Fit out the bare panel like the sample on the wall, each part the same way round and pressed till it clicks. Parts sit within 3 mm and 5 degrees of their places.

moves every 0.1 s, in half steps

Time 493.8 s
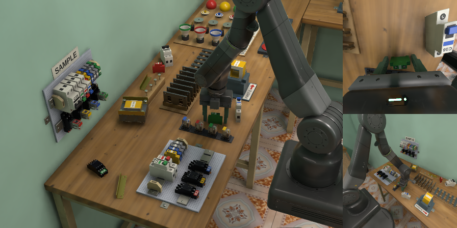C539 R529764564500600500598500480064e549622529

R502498498500500500460
R500500500500500500490
R500500500500500500490
R502498498500500500490
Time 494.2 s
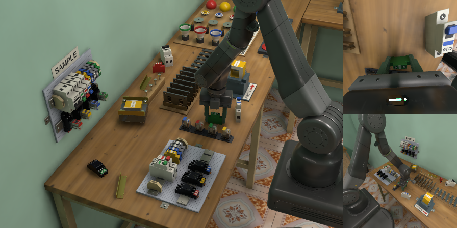C539 R530764564500600500598500480051e549622529

hold
hold
R500500498
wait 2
R500476498
R500450498
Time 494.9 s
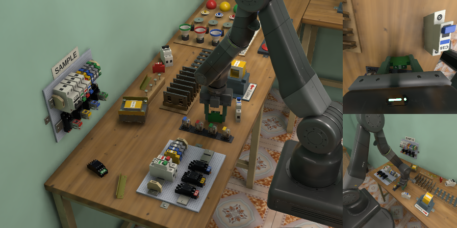C539 R529761564500600500598500480051e551621528

R500418498
R499396496
R487392481500502500500
R470404464500504500500
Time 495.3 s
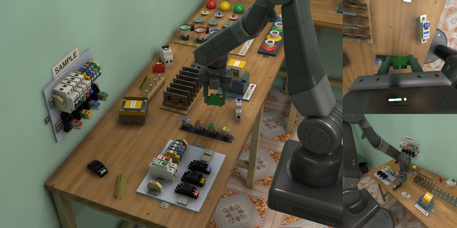C539 R528742562500600500598500479051e564611516

R448432443498508500500
R433462424498512500500
R425484416498514500500
R423498414498514502500
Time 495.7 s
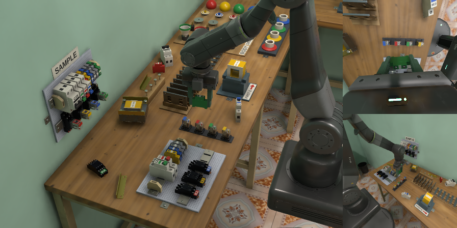C539 R513731545501600500595499470051e566608506

R423512414498514502500
R428524419498512502500
R443550436498510502500
R460568455500508502500
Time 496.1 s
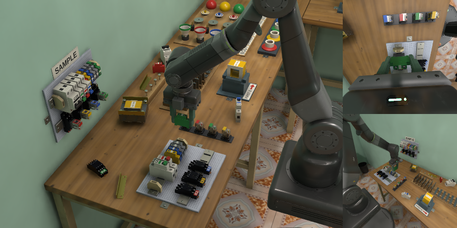C539 R499739529500600499592499462051e556612501

R480562476
R496542491
R502518500
R502504500
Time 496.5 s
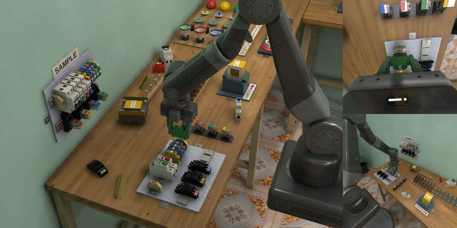C539 R497747527500600499592500461051e548616501

hold
hold
R502518500498500500500
R502540502
R502550502
